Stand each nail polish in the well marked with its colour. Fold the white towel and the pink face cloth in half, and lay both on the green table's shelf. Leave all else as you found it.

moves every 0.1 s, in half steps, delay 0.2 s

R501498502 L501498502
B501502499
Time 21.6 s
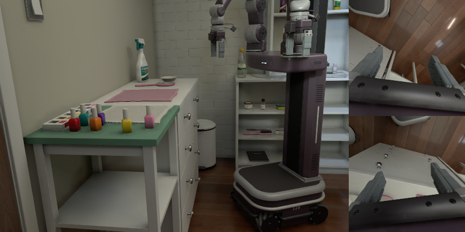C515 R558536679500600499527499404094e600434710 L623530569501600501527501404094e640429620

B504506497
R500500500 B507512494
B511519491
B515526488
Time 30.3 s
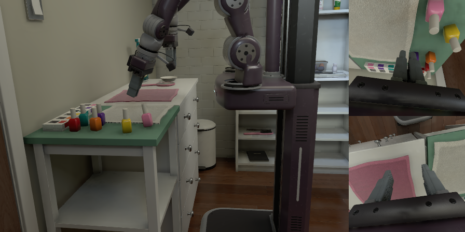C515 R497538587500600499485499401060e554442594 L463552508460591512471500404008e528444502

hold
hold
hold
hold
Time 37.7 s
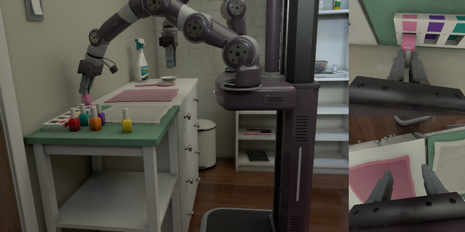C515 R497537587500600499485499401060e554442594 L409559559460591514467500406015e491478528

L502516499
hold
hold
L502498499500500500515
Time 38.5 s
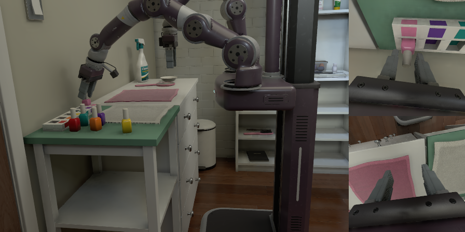C515 R497538587500600499485499401060e554442594 L410559558460590514467500406036e491477528

L554446441500496500500
L561468422499494498500
L564488413499494498503
L565498408499494498500
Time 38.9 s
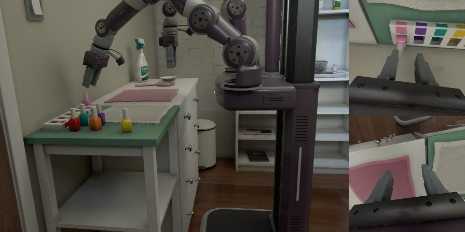C515 R498537587500600499485499401060e554442594 L420548547459590513470500405036e501463521

L566500406499492498500
L567500408499492498500
L567498408498494499500
L568500405498494499500
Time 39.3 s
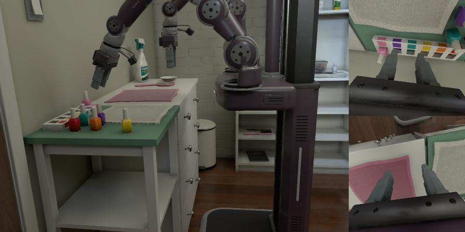C515 R497537587500600499485499401060e554442594 L434548528459590512475501403039e511453511

L566500406499492498500
L568500405499492498500
L567500408498494499500
L566502406498494499500
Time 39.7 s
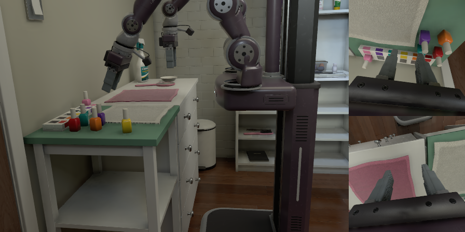C515 R497537586500600499485499401060e554442594 L448548509459590510479501402039e522447503

L568502405498492499500
L566504406498492499500
L560510412499492498500
L540522436
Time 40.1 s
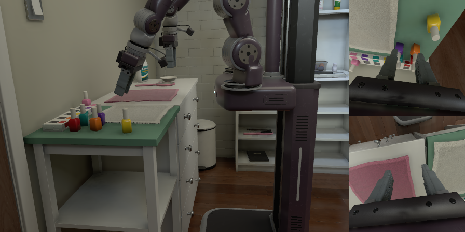C515 R497537586500600499485499401060e554442594 L462548489458590507484500401039e531444497

L517528464498498499500
L506522484
hold
hold
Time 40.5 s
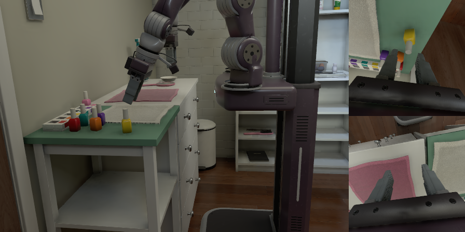C515 R497537586500600499485499401060e554442594 L467553480459591506486501401039e530446493

hold
hold
L494510502501500502497
L488522501501500502495
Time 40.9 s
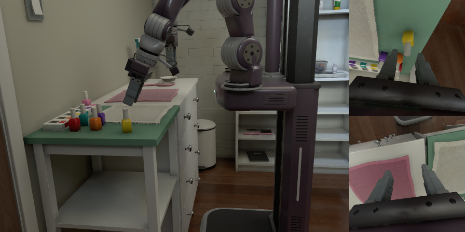C515 R498537586500600499485499401060e554442594 L467553480459591506486500401039e530446493

L482534501e461518488
L480540502e455520490
L484536503e465522494
Re502502501 L488526501e480522497
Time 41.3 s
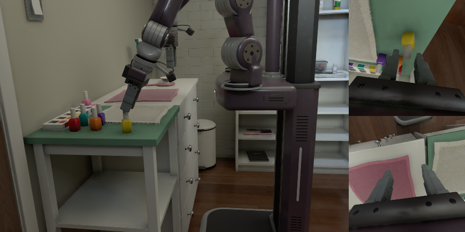C515 R497537586500600499485499401060e554442594 L463560480458591506486501401034e523450491

L494512502
hold
hold
L502498501498498501476
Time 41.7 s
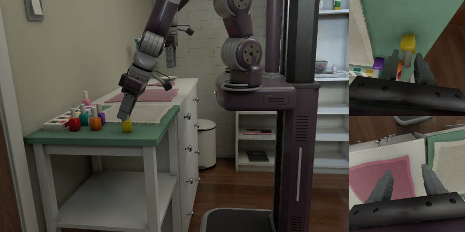C515 R497537586500600499485499401060e554442594 L461564480458591506486500401034e520453490

hold
L502498499500500500500
hold
hold
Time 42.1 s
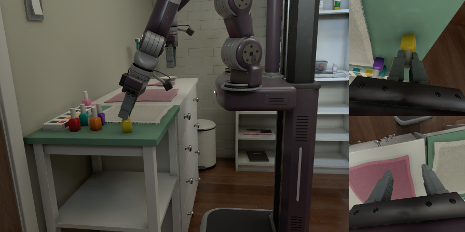C515 R498537586500600499485499401060e554442594 L461564481458591506487500401016e520453490

hold
L500474500500502500500
L501448502500504500500
L501424504501506502500
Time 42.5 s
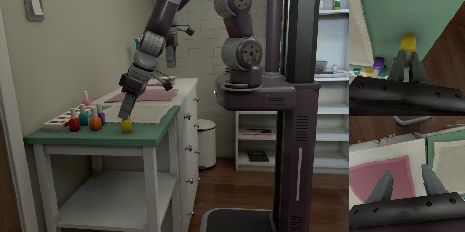C515 R497537586500600499485499401060e554442594 L461562480458590506486500401016e521451490

L497408505501508502500
L482412518500510500500
L458432535499512498500
L434462551500514500500
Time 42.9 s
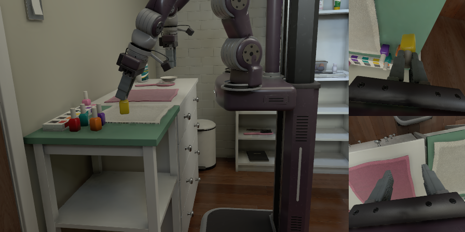C515 R498537586500600499485499401060e554442594 L460545482458590508481500402016e531445494

L420488561500516500500
L413498567501516502500
L414500569501514502500
L416500568501514502500
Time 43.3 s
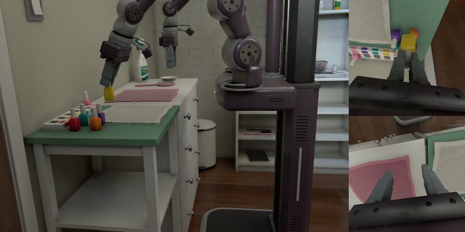C515 R497537586500600499485499401060e554442594 L443540494460591512470500405016e522448497

L416498568502516501500
L416498568503516503500
L415500566501516504500
L415506566501516502500
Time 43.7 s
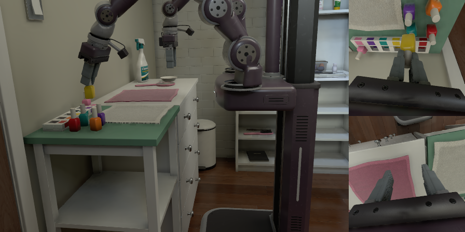C515 R497537586500600499485499401060e554442594 L425541507462591516460500408016e508455501

L418514563501516502500
L431534549501512504500
L449554534503506503500
L470556517
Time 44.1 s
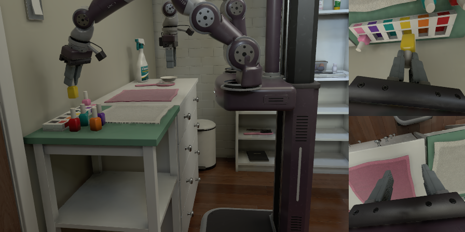C515 R497537587500600499485499401060e554442594 L407545520464591520451499413016e493468506

L486546508
L497526503
L500508500
hold
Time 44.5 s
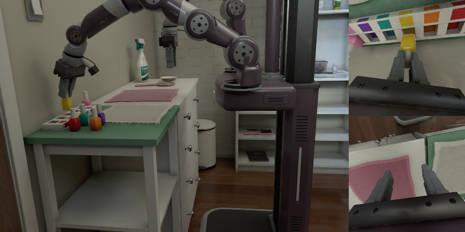C515 R497537586500600499485499401060e554442594 L403555522463591521450500413016e488476507

hold
L502506501
L505514503
L505518503
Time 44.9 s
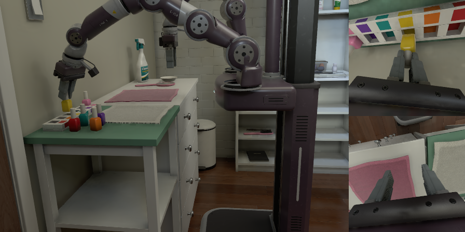C515 R497537586500600499485499401060e554442594 L403555522463591521450500413016e488476507

L504518501
L502522499500498500500
L502524499
L502514501
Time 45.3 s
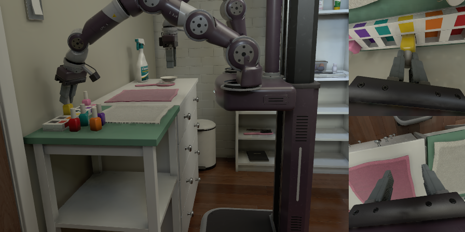C515 R497537586500600499485499401060e554442594 L403560522463591521450500413016e487478507

L502504501
hold
hold
L504496499500500500515
L506488498500500500520
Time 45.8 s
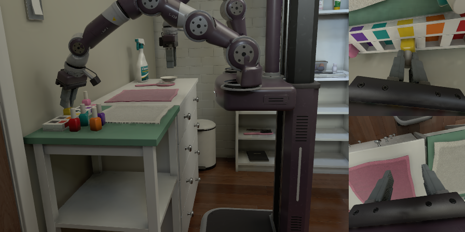C515 R497537586500600499485499401060e554442594 L403562522463590521451500413016e486479507

L513460494
L523432485
L544430464
L563446444
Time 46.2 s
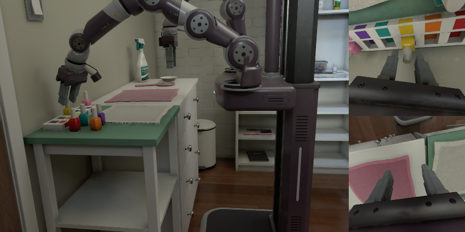C515 R497537587500600499485499401060e554442594 L405555521463590521451500413036e490473506

L574470431
L581488422499500498503
L583498420
L583500420
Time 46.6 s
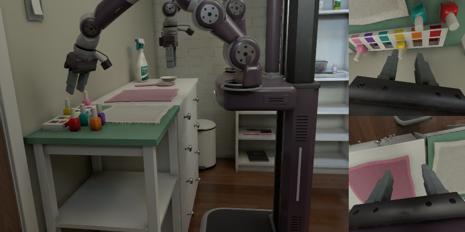C515 R497537586500600499485499401060e554442594 L420548507462590521451500413037e502460499

L581502420
L574506426498498499500
L551518448
L525526472
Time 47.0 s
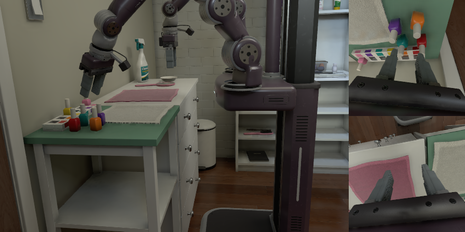C515 R497537586500600499485499401060e554442594 L437548491462590521451500413039e512454492

L509520489
L503508497499500498500
hold
hold
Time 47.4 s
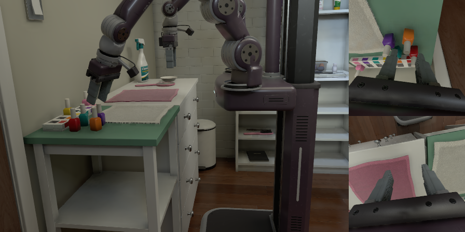C515 R497537586500600499485499401060e554442594 L440552487463591521451500413039e511454490

hold
hold
L497510503500500500497
L492522507
L488534510
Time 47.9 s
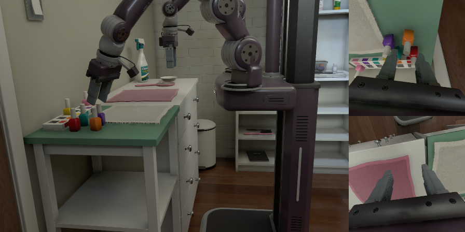C515 R497537586500600499485499401060e554442594 L440553487463591520451500413037e511455490

L486540510501500502496
L488538510
L490526507
L495512506
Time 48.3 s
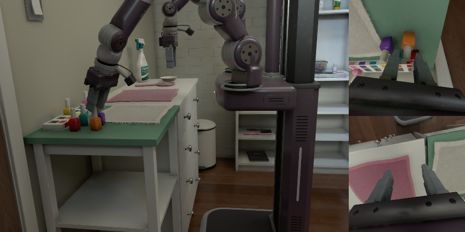C515 R497537586500600499485499401060e554442594 L437561489463591521451500413032e505460490

hold
hold
L502498499500498500477
L502498499
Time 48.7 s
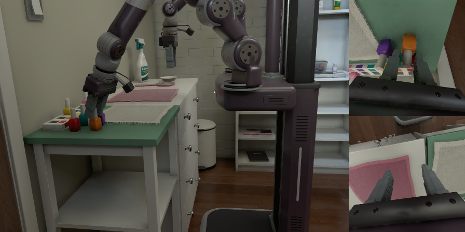C515 R497537586500600499485499401060e554442594 L436564490463591521451500413032e503461490

hold
hold
hold
hold
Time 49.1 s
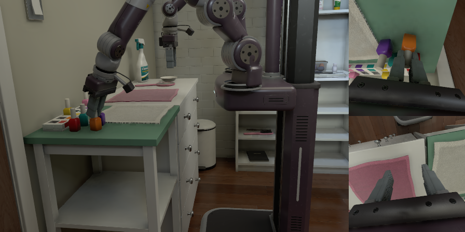C515 R497537586500600499485499401060e554442594 L436564490463591521452500412015e503461490

hold
L502472501
L502444501498498501500
L502418501500496500500
L497404505500492500500
L473414520500488500500
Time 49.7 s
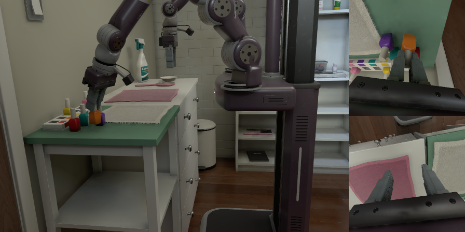C515 R497537586500600499485499401060e554442594 L436554490462591520453500412015e509456491

L445438539500482500500
L421470552500478500500
L410492557501476502500
L407504560501474502500
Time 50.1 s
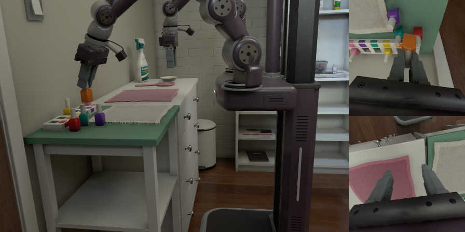C515 R497537586500600499485499401060e554442594 L425540496461591514465500406015e508455496

L413512559501474502500
L428534546501480504500
L445556533501490504500
L465562516501496502500
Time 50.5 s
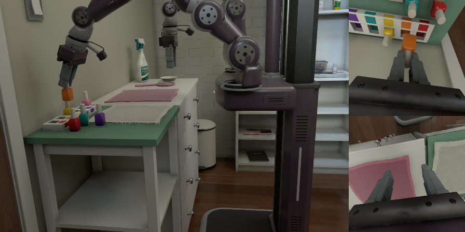C515 R497537587500600499485499401060e554442594 L406544507459591507482499402015e495467503

L483552507
L494528502
hold
hold
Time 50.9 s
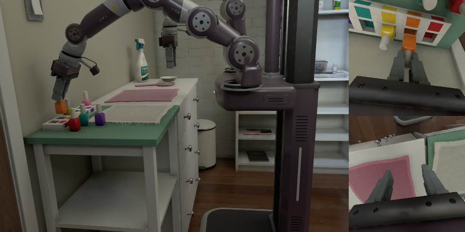C515 R497537586500600499485499401060e554442594 L401555510458591506484499401015e489475505

hold
L502506499
L502514499
L502518499
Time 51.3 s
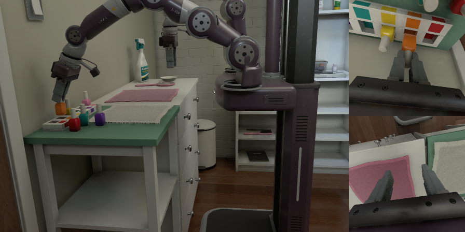C515 R497537586500600499485499401060e554442594 L401556510458591506484499401015e488475505

L504518499
L502522499
L502524499
L502514501
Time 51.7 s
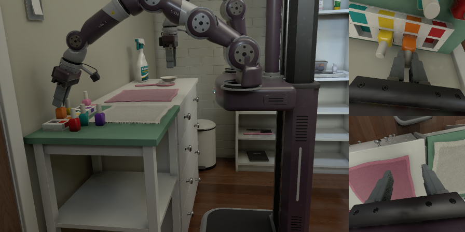C515 R497537586500600499485499401060e554442594 L401560509458591506484499401015e487477505

hold
hold
L502498501500500500515
L504494501500500500518
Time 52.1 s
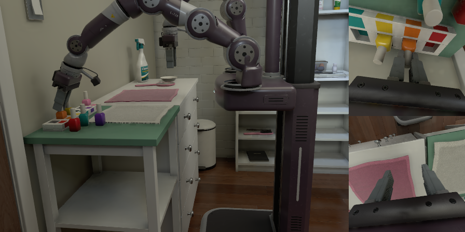C515 R497537586500600499485499401060e554442594 L401562510458591506484499401015e487478505

L510472499
L520448496500500500505
L538434493
L558436491502498499500
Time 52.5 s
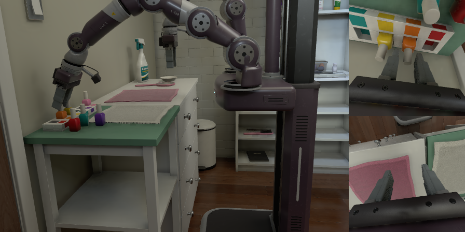C515 R497537586500600499485499401060e554442594 L403557509458591506484499401038e489474504

L578456488502496499500
L592480486500496500500
L600494485499496498500
L600500485501494498500
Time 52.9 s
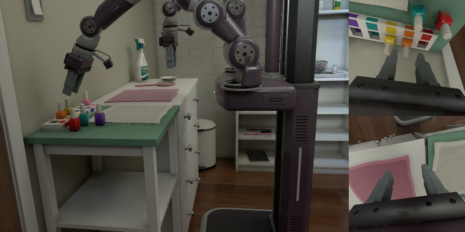C515 R497537586500600499485499401060e554442594 L418548507457590506486500401038e502460503

L596506485501494498500
L585510486499494498500
L555518490
L526526497
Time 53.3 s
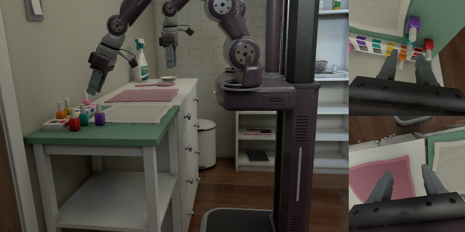C515 R497537586500600499485499401060e554442594 L438549504457590505490500401038e515451502

L510520499
hold
hold
hold
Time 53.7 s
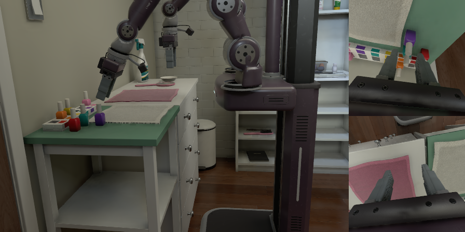C515 R497538586500600499485499401060e554442594 L441553504458591504490500400038e515452502

hold
L496510499500500500497
L489524499
L483534499
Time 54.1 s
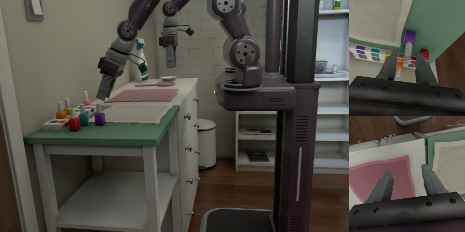C515 R497537586500600499485499401060e554442594 L441554503458591504490500400036e514452502

L480540497501500502497
L483536499
L489526499
L496512499
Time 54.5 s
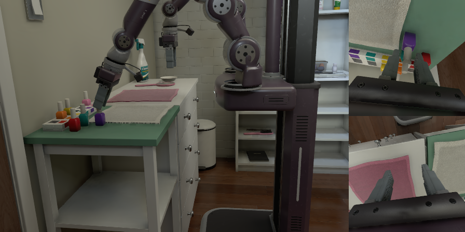C515 R497537586500600499485499401060e554442594 L437562503458591505490501400032e507457502

L500502500
hold
L501498502500500500477
hold
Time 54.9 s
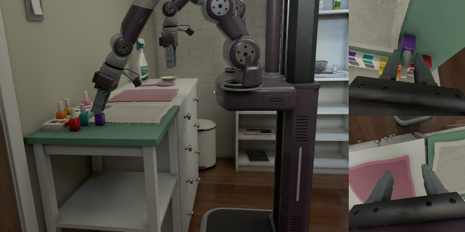C515 R497537586500600499485499401060e554442594 L436564503458590505490500400032e505459502

L502498499
hold
hold
hold
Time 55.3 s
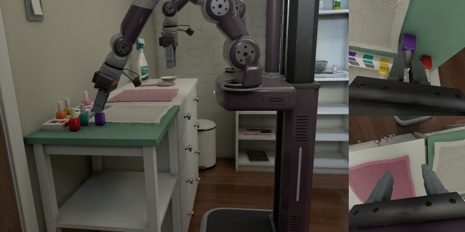C515 R497537586500600499485499401060e554442594 L436564503458591505490500401016e505459502

L502472501
L502444501
L502418501500502500500
L500404506
L484412530
